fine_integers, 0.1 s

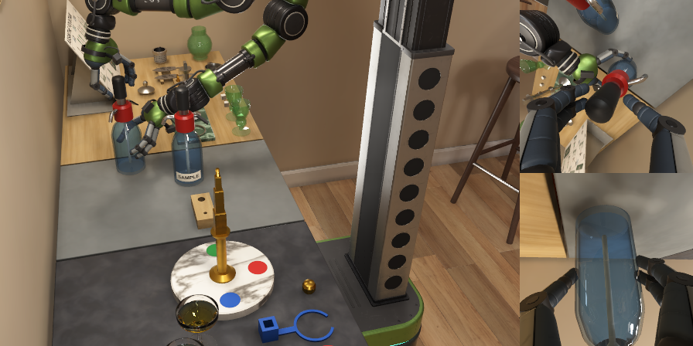R 668 -103 76, 74 32 -59, -40 92 0, 76, tips 0 -46 145, 12 47 146, -12 46 146. L 673 -100 262, -27 -14 -95, 85 44 -31, 48, tips 0 33 145, 12 -32 147, -12 -32 146. Base. Camera 653 1363 951, -20 -80 -57, -97 24 0
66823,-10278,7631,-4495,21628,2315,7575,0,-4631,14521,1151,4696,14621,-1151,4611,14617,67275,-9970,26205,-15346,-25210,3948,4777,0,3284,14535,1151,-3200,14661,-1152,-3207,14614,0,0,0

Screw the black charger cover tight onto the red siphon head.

66761,-10274,7754,-4494,21615,2312,6093,0,-1655,14091,1151,2178,14268,-1151,2198,14276,67155,-9870,26302,-6425,-29757,4502,4891,0,3334,14541,1151,-3255,14653,-1152,-3315,14607,17,-23,-1
